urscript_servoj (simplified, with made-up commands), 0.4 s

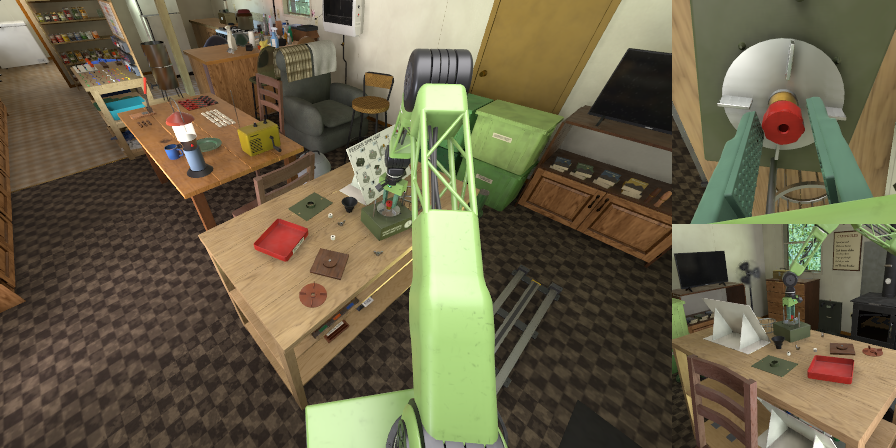R joints 12 54 91 0 35 -145, 930 -185 121, 0 0 -100, 73 68 0, 36. Torso joints 816. Base. Head -8 43. Camera 22 183 892, 72 -10 -68, -14 -99 0
servoj([0.2095, 0.9464, 1.5801, -0.0007, 0.6170, -2.5300])
rq_move(167)
set_torso([0.816])
set_base([0.000, 0.000, 0.0000])
set_head([-0.1396, 0.7517])

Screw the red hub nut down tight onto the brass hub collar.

rq_move(216)
set_head([-0.1417, 0.7514])
